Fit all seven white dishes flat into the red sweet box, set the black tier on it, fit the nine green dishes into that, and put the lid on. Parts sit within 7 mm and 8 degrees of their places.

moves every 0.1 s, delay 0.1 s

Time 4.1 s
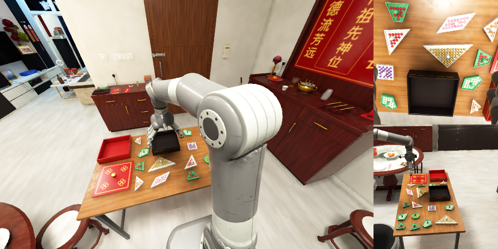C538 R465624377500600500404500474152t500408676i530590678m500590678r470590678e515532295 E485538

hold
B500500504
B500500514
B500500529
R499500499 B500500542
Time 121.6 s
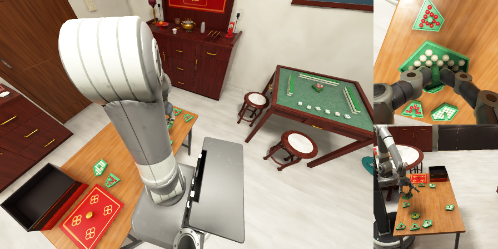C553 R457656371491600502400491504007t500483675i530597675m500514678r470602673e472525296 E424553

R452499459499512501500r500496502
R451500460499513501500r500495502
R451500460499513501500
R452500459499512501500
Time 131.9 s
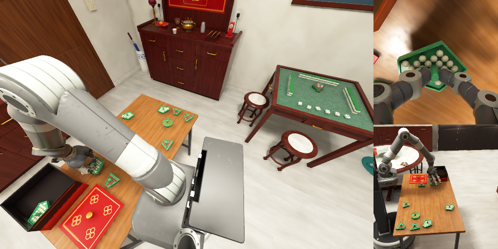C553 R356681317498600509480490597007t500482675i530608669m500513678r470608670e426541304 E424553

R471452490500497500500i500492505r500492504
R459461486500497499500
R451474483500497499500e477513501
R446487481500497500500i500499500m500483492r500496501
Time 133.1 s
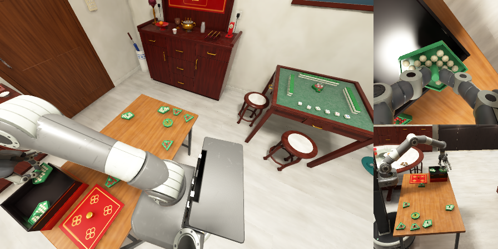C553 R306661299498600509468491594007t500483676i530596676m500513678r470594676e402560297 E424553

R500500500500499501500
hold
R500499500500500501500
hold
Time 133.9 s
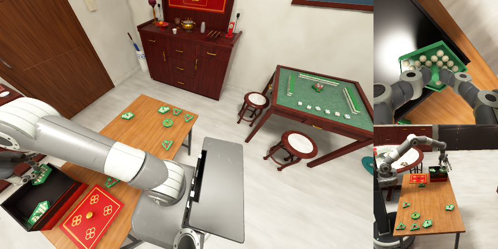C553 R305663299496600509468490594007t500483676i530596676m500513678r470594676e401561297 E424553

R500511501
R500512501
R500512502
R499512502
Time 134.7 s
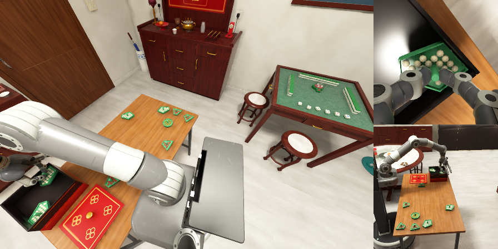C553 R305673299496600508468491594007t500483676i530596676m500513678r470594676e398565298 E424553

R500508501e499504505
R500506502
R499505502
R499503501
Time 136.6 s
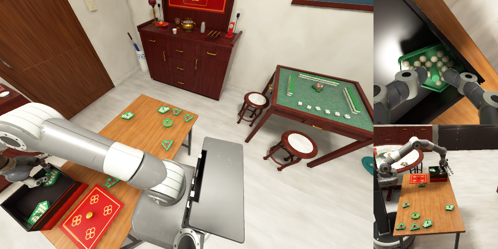C553 R304678300496600508468491594020t500477676i530617663m500520678r470618663e397568299 E424553

R507477504500499500500i500504497r500508493
R520474514500498500500r500508493
R535478524500497500500i500501499r500505496
R545484532500496500500r500504496
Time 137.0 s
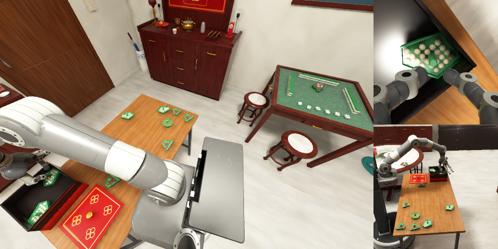C553 R309670303496600508467491594020t500477676i530624657m500521678r470621660e402561300 E424553

R550491535500495500500r500501499
R551496536500494499500
R552499536500494499500
R552500536500495499500e536480514
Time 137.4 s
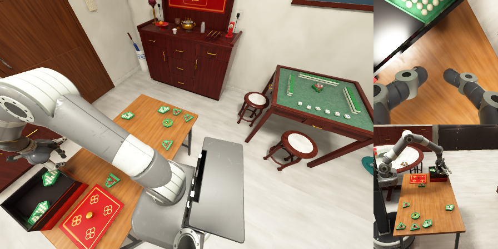C553 R329665317495600508459490591020t500477676i530625657m500521678r470625657e419547306 E424553

R552500536500495499500
R552500536500495499500
R551500536500495499500
R551500536500494499500
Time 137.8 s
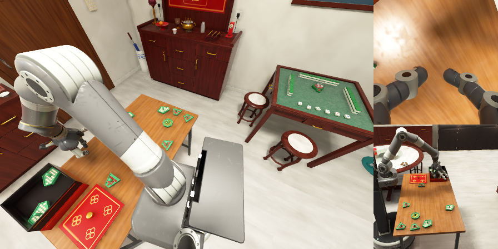C553 R350666331494599508453490588020t500477676i530625657m500521678r470625657e435538311 E424553

R552500536500494499500
R552500536500495499500
R552500536500495499500
R552500536500495499500
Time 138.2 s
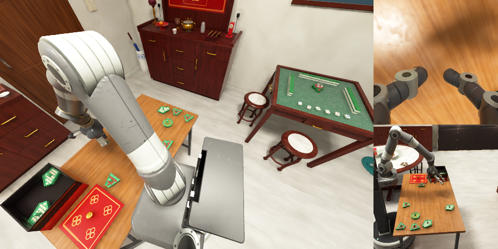C553 R375665349493599508444490582020t500477676i530625657m500521678r470625657e448533312 E424553

R551500536500495499500
R551500536500495499500
R551500536500495499500
R552500536500494499500e522500507
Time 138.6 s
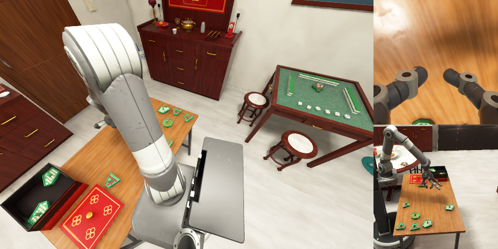C553 R398666365493600507438490578020t500477676i530625657m500521678r470625657e459531312 E424553

R552500535500494499500e522501508
R552500536500495500500
R551500536501495500500
R551501536501495499500
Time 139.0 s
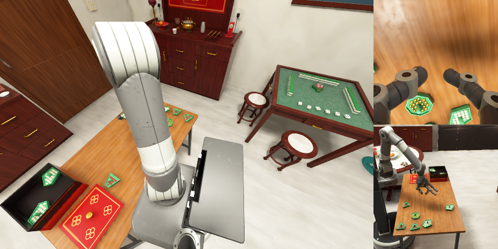C553 R421665381493600506431490572020t500477676i530625657m500521678r470625657e468531316 E424553

R551503535500494499500
R550508534500494499500
R547513532500495500500
R538519527501497500500
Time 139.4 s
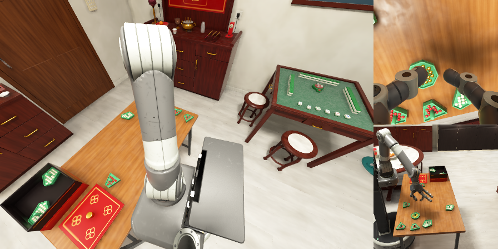C553 R444667397493600506425491565020t500477676i530625657m500521678r470625657e476534323 E424553

R528523520501498499500
R516524511
R506521505
R502512501501500500500e504505508
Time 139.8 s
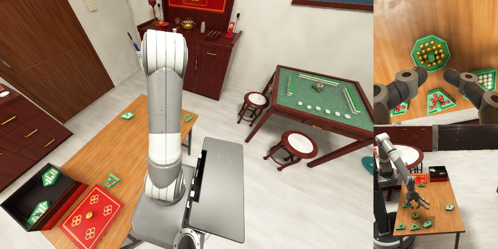C553 R457677406492600505422491562020t500477676i530625657m500521678r470625657e482540333 E424553

R500504500
R500500499
hold
hold
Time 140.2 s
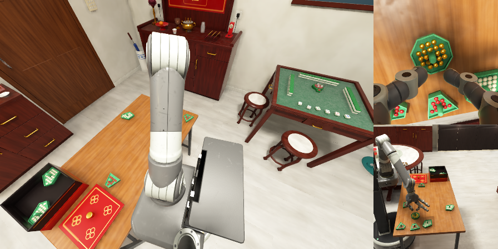C553 R457680406492600506422490562020t500477676i530625657m500521678r470625657e483541335 E424553

hold
R500509500
R500519500
R500525500
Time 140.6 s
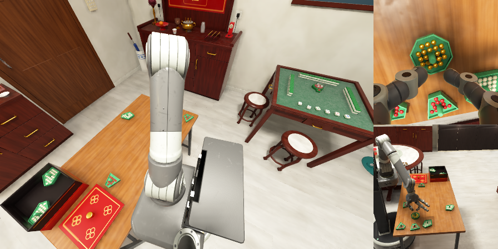C553 R457681406492600506422490562020t500477676i530625657m500521678r470625657e483542336 E424553

R500525500
R500520499
R500514499
R500507500
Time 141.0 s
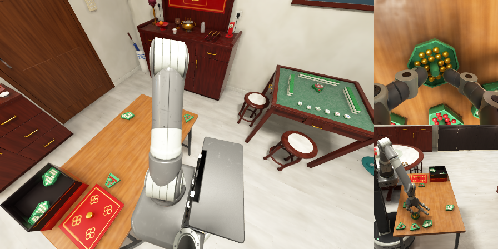C553 R457692406492600506422491562020t500477676i530625657m500521678r470625657e482547342 E424553

hold
hold
hold
Rt500505500m500494500
hold
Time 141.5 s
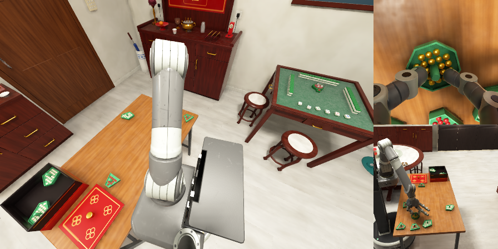C553 R457694406492600506422490562020t500477676i530625657m500521678r470625657e482548343 E424553

Rt500505500m500494500
Rt500505500m500494500
Rt500501500m500494500
Rt500504498i500498501m500493497r500498501
Rt500508496i500493506m500487493r500495505
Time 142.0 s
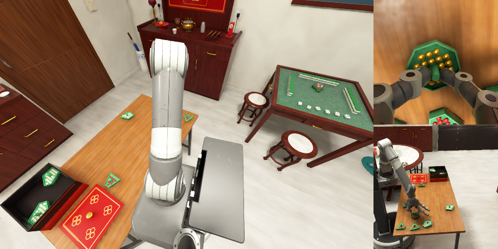C553 R457694406492600506422490562010t500481676i530625657m500514679r470625657e482548343 E424553

Rt500513495i500493506m500482491r500493506
Rt500512495i500492506r500492506
Ri500492506r500492506
Ri500492506r500492506
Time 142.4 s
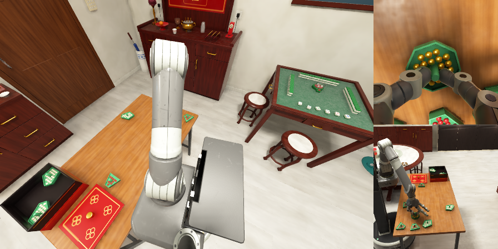C553 R457694406492600506422490562007t500482676i530618663m500513678r470618663e482548343 E424553

Ri500492505r500492505
Ri500492505r500492505
Ri500507495r500507495
Ri500507495r500507495
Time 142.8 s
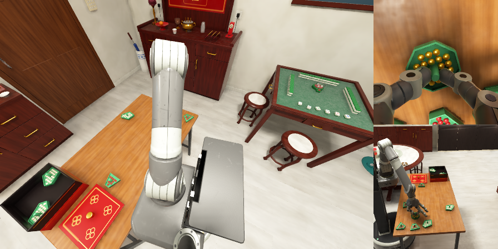C553 R457694406492600506422490562007t500482675i530609669m500513678r470609669e482548343 E424553

Ri500507495r500507495
Ri500507495r500507495
Ri500507495r500507495
Ri500507494r500507494
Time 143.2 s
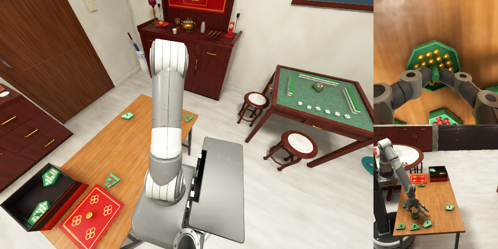C553 R457694406492600506422490562007t500482675i530616664m500513678r470617664e482548343 E424553

Ri500507494r500503498
hold
hold
hold
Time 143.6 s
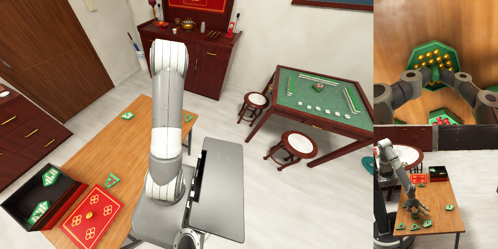C553 R457694406492600506422490562007t500482675i530625656m500513678r470622660e482548343 E424553

R500487499
R499471499
R496457496
R492449493
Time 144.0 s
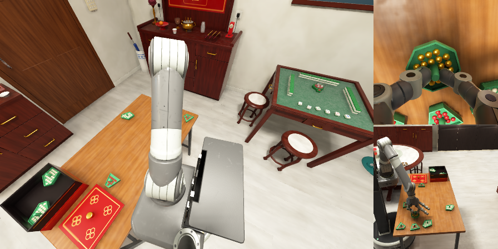C553 R457688406492600506422490562007t500482675i530626656m500513678r470623659e482544339 E424553

R484446486499501500500
R475448478499502500500
R466458470
R458470463499501500500
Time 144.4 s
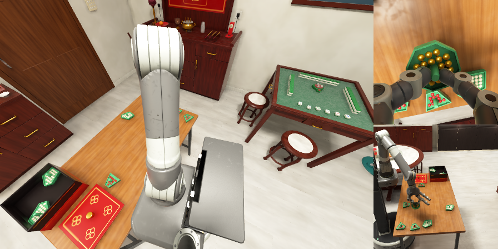C553 R452668401492599506423490563007t500482675i530626656m500513678r470623659e479534322 E424553

R454484459499501500500
R452493458499501500500
R451498457499501500500
R451499457
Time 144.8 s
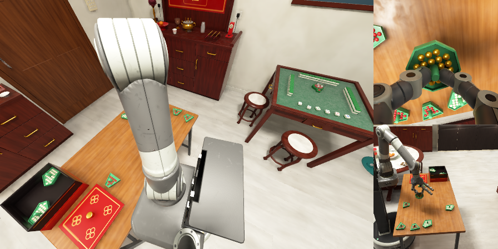C553 R431656383493600507424490564007t500482675i530626656m500513678r470623658e472528308 E424553

R452499457500501500500
R452500457500502500500e492499492
R451500458
R452500458499501501500
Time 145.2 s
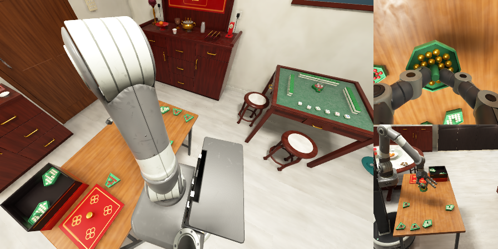C553 R409656364494600507426490566007t500483675i530626656m500513678r470623658e467527302 E424553

R451500457
R452499457499501501500
R452499457
R452500457500501501500
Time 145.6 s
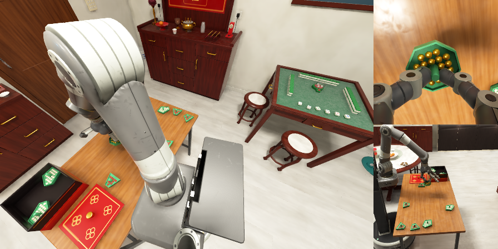C553 R388656345493600507427491567007t500483675i530626656m500513678r470623658e461527302 E424553

R451500457500501501500
R451500457
R452500457499501501500
R452500457e468513508
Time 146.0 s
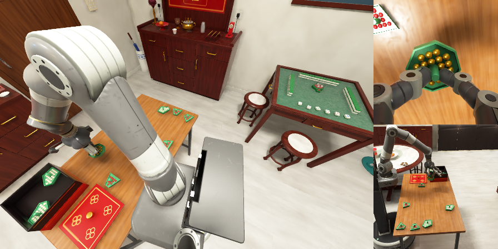C553 R366656326493600507428490569007t500483675i530626656m500513678r470623658e450531305 E424553

R452499457500501501500e465515506
R452499457
R452500457500501501500
R452500457
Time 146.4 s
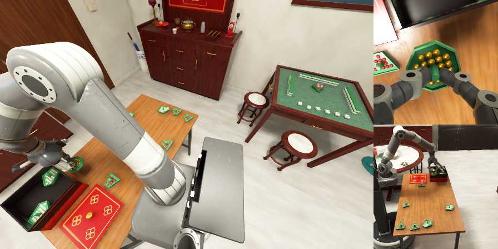C553 R345656307493600507429491570007t500483675i530626656m500513678r470623658e435537306 E424553

R453501459500501500500
R455503460
R460506464500501501500
R467508471e471523490
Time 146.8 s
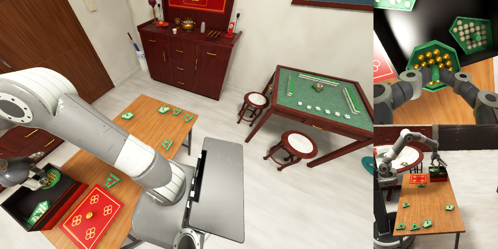C553 R324657288494600507430491571007t500483675i530626656m500513678r470623658e416547302 E424553

R477511480
R485513488
R493508494
hold
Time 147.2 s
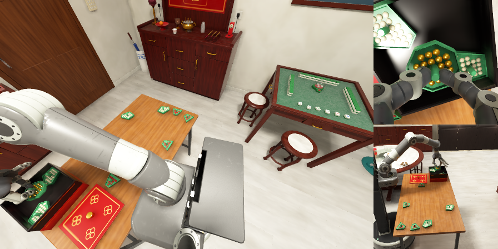C553 R313662278494600507431491572007t500483675i530626656m500513678r470623658e406556298 E424553

hold
hold
hold
R500504500500501501500
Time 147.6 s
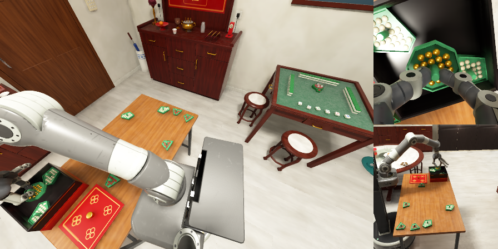C553 R313662278494600507431490572007t500483675i530626656m500513678r470623658e405556298 E424553

R500507501499501500500
R500510501499501500500
R500512501
R501513500
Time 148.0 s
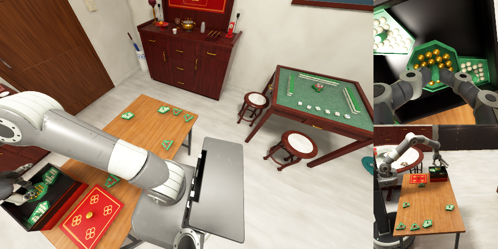C553 R313665278493600506432491573007t500483675i530626656m500513678r470623658e405557298 E424553

R500512500
R500511500
R500510500
R500510500
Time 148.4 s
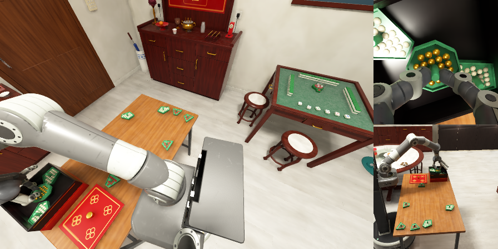C553 R313671278493600506432491573007t500483675i530626656m500513678r470623658e403559298 E424553

R500510500
R500510500
R500509500
R500506500
